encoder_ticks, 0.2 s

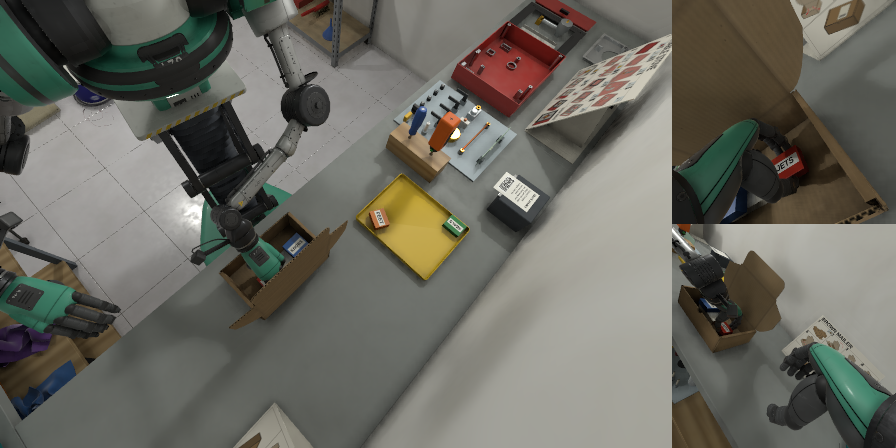R joints -23 32 38 122 80 -74 -43, 357 -365 1023, 21 16 -96, 79 56 27, 53, tips 15 13 124, 21 81 125, 4 81 125, -12 81 122, -27 83 110. L joints 39 7 -77 81 -4 -80 86, 452 -67 842, 10 1 -100, -98 -18 -10, 35, tips 15 -19 124, 24 -69 126, 6 -69 126, -10 -42 56, -22 -42 51. Torso joints 377. Base. Camera 674 -67 1673, -28 27 -92, 59 81 6
1784,2415,2480,3436,2954,1208,1560,53,15,13,124,21,81,125,4,81,125,-12,81,122,-27,83,110,2491,2126,1170,2973,1999,1137,3030,35,15,-19,124,24,-69,126,6,-69,126,-10,-42,56,-22,-42,51,377,0,0,2048

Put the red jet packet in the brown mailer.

1784,2415,2480,3435,2954,1208,1560,53,15,13,124,21,81,125,4,81,125,-12,81,122,-27,83,110,2490,2125,1169,2968,1997,1141,3032,24,15,-23,124,24,-67,126,6,-66,125,-11,-42,56,-22,-42,51,377,0,0,2048
